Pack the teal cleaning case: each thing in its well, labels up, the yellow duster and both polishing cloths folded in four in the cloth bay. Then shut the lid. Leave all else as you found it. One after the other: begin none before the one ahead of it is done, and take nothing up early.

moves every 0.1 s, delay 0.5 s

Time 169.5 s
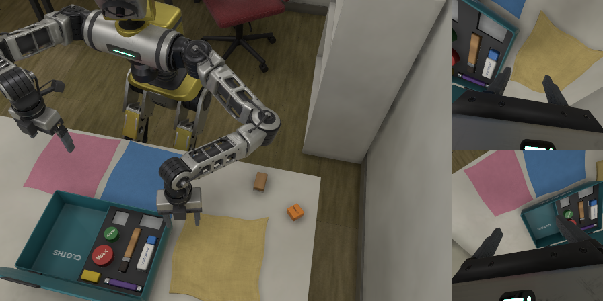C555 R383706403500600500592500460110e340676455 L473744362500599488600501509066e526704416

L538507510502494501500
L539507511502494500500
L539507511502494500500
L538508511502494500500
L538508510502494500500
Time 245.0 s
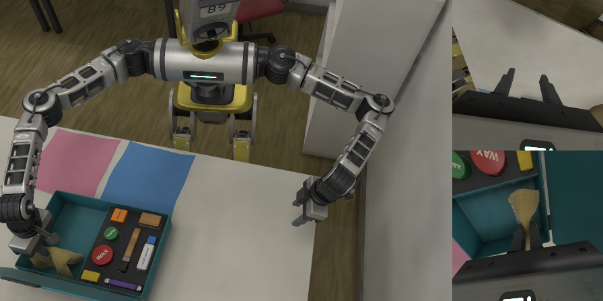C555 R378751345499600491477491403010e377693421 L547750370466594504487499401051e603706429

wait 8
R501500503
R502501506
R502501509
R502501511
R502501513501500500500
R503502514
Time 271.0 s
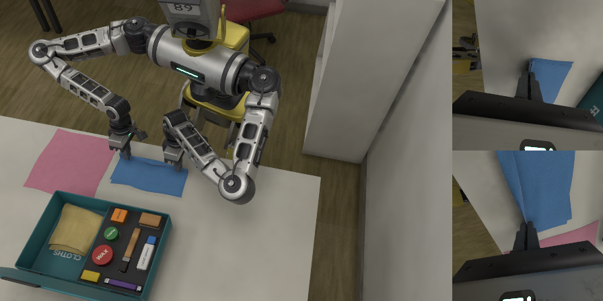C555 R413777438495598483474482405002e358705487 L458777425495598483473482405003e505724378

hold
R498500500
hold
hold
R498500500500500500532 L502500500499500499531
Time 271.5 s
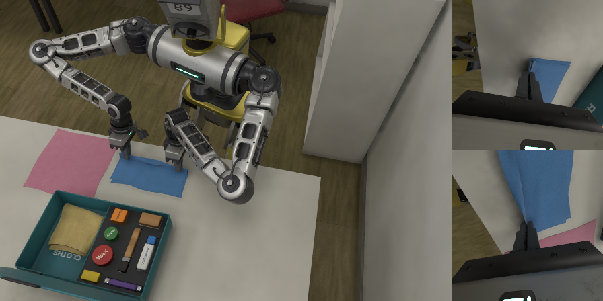C555 R413777438494598479473478406002e358705488 L458777425493598479474478406003e505724378

hold
hold
hold
hold
hold
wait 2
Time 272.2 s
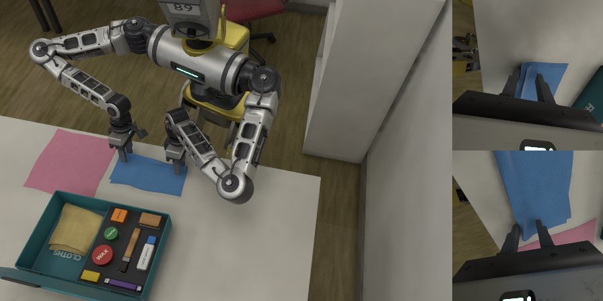C555 R412777439494598479474478406034e357705489 L459777425494597478473477406034e504724378

R500500499
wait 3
R500495498500500500522 L500498499500500500516
R500489497 L500496499
R499482494 L500494498e499492497
R499478493500499500500 L500492498e498488496
R501479491501494501500 L500490498e498486495
R504484491502489501500 L500489498e498485495
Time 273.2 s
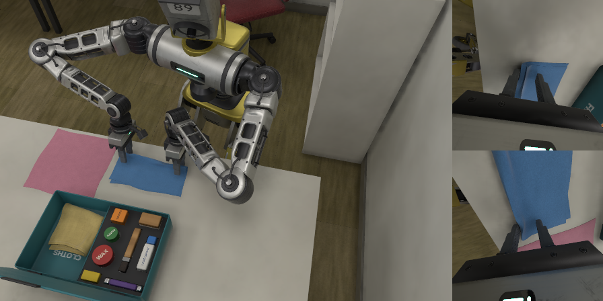C555 R412777438494598479474478406034e357705489 L459777425494597478474477406034e504724379

R506491492503486501500 L501487496
R507496494503484501500 L502485494501500500500
R507499495503484501500 L504485492
R507500495502484501500 L506486490502500501500
R507500496502485501500 L508488488502500501500
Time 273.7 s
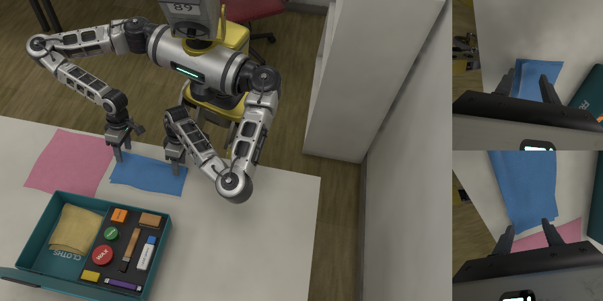C555 R413767434495598479479479405056e358699486 L459773424494597478474477406050e503718377

R508500496503484501500e503495487 L509490486503500501500
R507500495503484501500e504493488 L510492485503500502500
R507499495503485501500 L511493485504500502500
R507499496503485501500 L512493485504501501500
R507499495502484501500 L511492485503501501500
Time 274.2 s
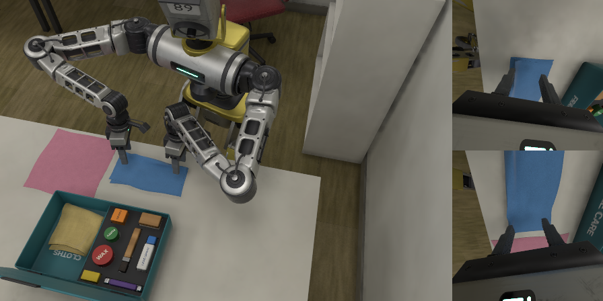C555 R416766431498599483508483402056e359698480 L461765420493598481474479406050e510713373

R507500495502484501500 L511493485503500501500
R507500496503484501500 L511493485503500501500
R507500496503485501500 L511493484503500502500
R507499495503485501500 L511493485504500502500
R506499495503484501500 L511493485504500501500
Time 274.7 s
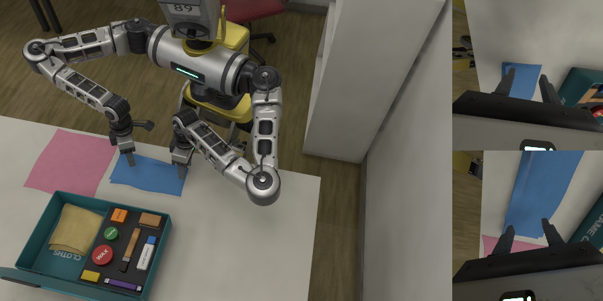C555 R420765429500599488536489407056e361695474 L467761412490599487473485405050e527710371

R506500496502484501500 L511493484503500501500
R507500496502485501500 L511493484503500501500
R507500495503485501500 L512493485504500501500
R507501495503484501500 L511494486504500501500
R507503496502484501500 L510494486503501501500
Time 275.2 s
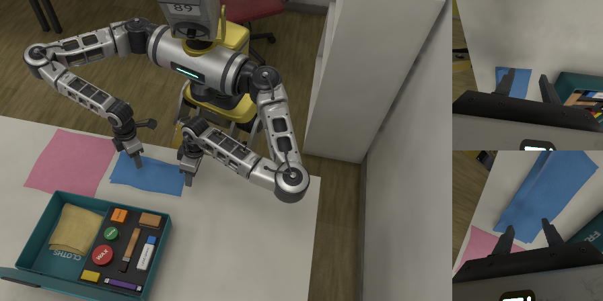C555 R424765427501600494561494421056e364695467 L473757404487599493474490404050e543707372

R507507497501484501500 L509494487502501501500
R507511497501484501500 L508495489502500501500
R508515497501485500500e507503489 L507495491502500501500
R508516498500486500500e506505490 L506496491502500501500
R507515499500487500500 L505497493502500501500
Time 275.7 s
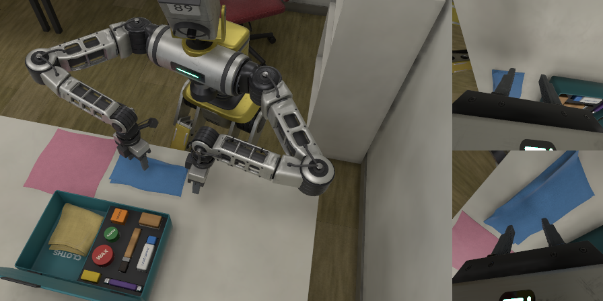C555 R427766424500600499582499442056e367694461 L478754396486599500473496404050e556704376

R506513499500489500500 L504498495
R504510499500493500500 L503498496501500500500
R503506499500496500500 L502498496
R501503499500498500500 L501499498
R500501500500499500500
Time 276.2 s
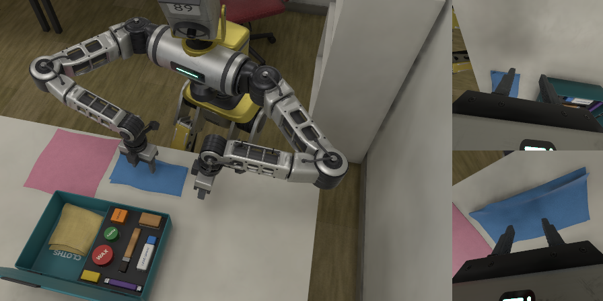C555 R431771423500600500593500464056e370696457 L482751391484599503473499404050e562703379

hold
hold
R500503500
R500506500
R500507500
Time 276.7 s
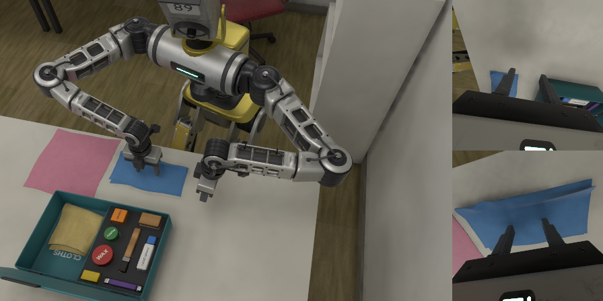C555 R433776422500600500597500476056e372699454 L483750389483598505473500404050e564702380

R500505500
R500504500
R501504500
R501503500
R500503500
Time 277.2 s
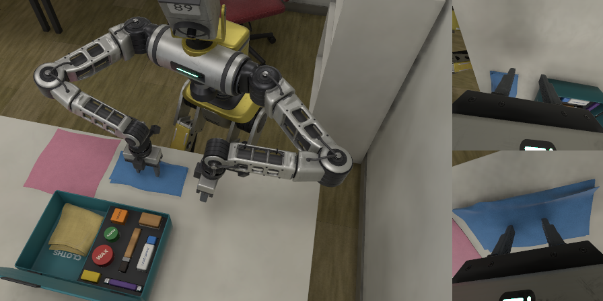C555 R433778423500600500597500477056e372700454 L483750389483598505473500404050e564702380

hold
hold
R500502500500500500492
hold
R499502500500500500492
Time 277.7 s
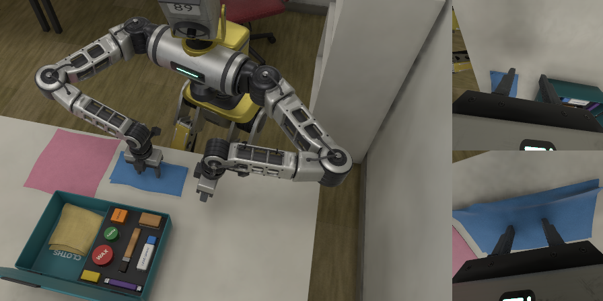C555 R433780423500600500597500477056e373701454 L483750389483598505473500404050e564702380

hold
R499502500500500500492
hold
R500502500500500500492
hold
R500502501500500500492
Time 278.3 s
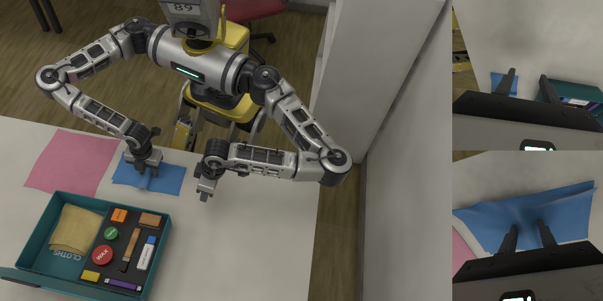C555 R433780422500600500597500477041e372701454 L483750389483598505473500404050e564702380

hold
R500502500500500500492
hold
R500502500500500500496
hold
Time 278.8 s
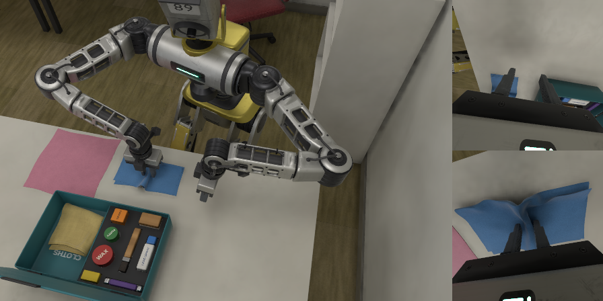C555 R433780422500600500597500477018e372701454 L483750389483598505473500404050e564702380

R500502501500500500497
hold
hold
hold
hold
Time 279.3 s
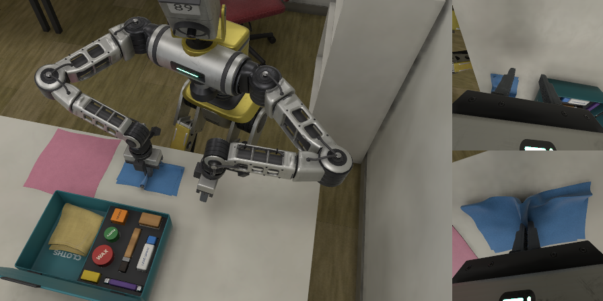C555 R433780422500600500597500477004e372701454 L483750389483598505473500404050e564702380

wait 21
R500499500
R500496500
R500491500
R500488500
R500487500
R500487500
R500486500501500500500
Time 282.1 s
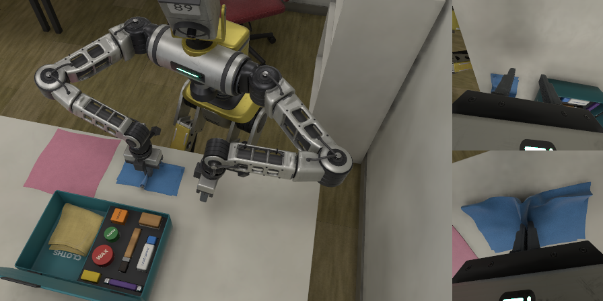C555 R433779422500600500597500477003e372701454 L483750389483598505473500404050e564702380

R500485500
R500485500
R500486500
R499486500
R500486500
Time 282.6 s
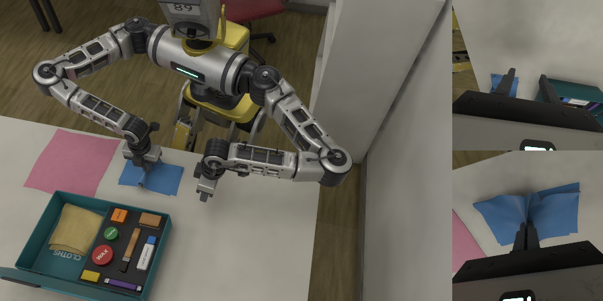C555 R433773423500600500597500477003e372698455 L483750389483598505473500404050e564702380

R500486500
R500486500
R500485500
R500486500
R500486500
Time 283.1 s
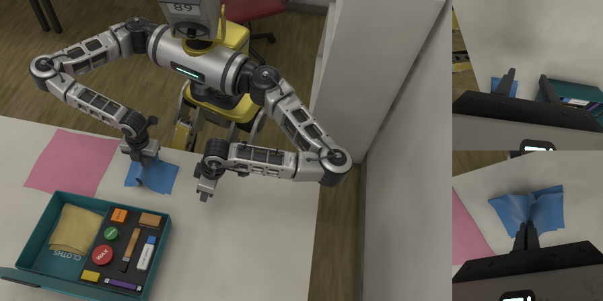C555 R433764422500600500597500477003e371693456 L483750389483598505473500404050e564702380

R500486500
R500486500e500489502
R499486499
R499485498
R499485497
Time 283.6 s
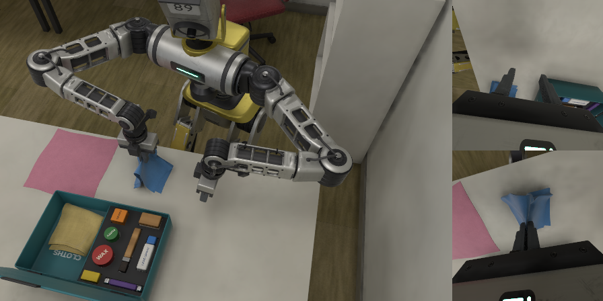C555 R433757423500600500597500477003e371689457 L483750389483598505473500404050e564702380

R499485497
R498485496
R497484494
R496482493
R496481492500499500500
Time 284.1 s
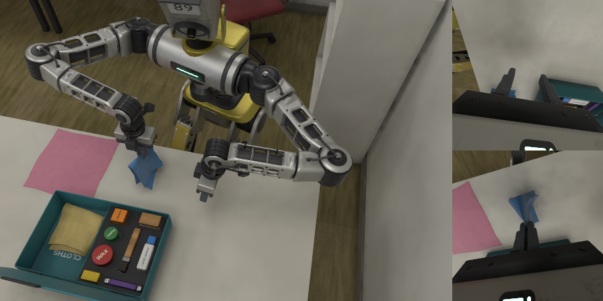C555 R433749422500600500597500477003e371684458 L483750389483598505473500404050e564702380

R496481491
R496482491
R496484492
R497486494
R497487494
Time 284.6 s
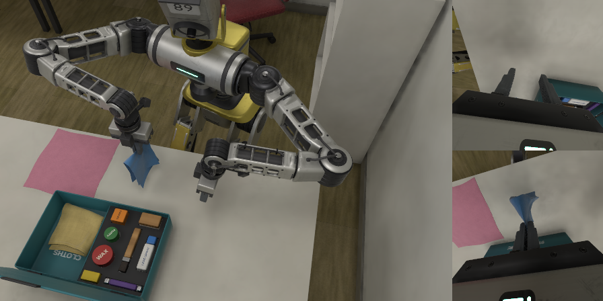C555 R431740419500600500597500477003e371680459 L483750389483598505473500404050e564702380

R497490495
R498491496
R499493497
R499495497
R499497498
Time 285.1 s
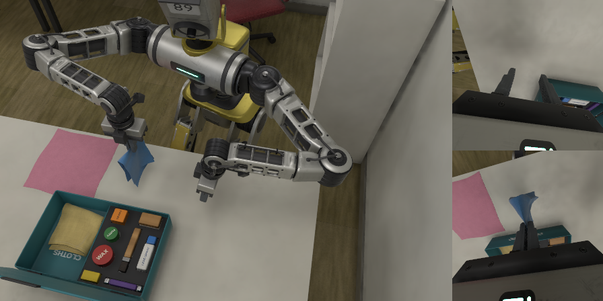C555 R429731415500600500597500477003e372677459 L483750389483598505473500404050e564702380

hold
R500500500
hold
hold
hold
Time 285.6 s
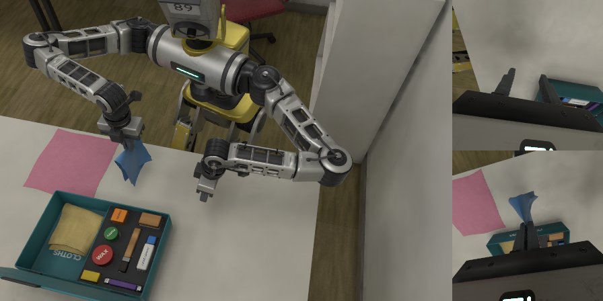C555 R428728413500600500597500477003e372676459 L483750389483598505473500404050e564702380

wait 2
R499500499500502500500e500496502
R497499498500504500500
R496498497499505500500
R494498496499505500500
R493498494499507500500
R492498494498508500500
R492497493498509500500
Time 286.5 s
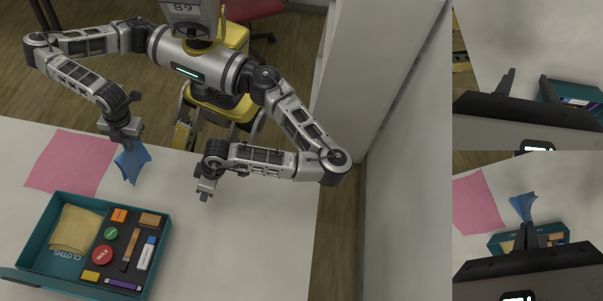C555 R428728413500600500597500477003e373675459 L483750389483598505473500404050e564702380

R491497493498510499500
R489497492498511499500
R488497491498512500500
R488496490498513500500
R489496491497513500500
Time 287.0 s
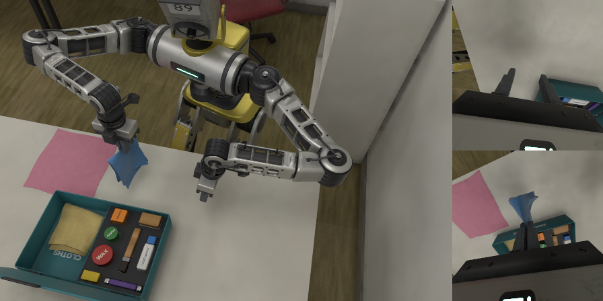C555 R425727410500600498593499464003e372675461 L483750389483598505473500404050e564702380

R488496491497512500500
R488496491498512500500
R488496491498512500500
R488497490497512500500
R488497490497513499500
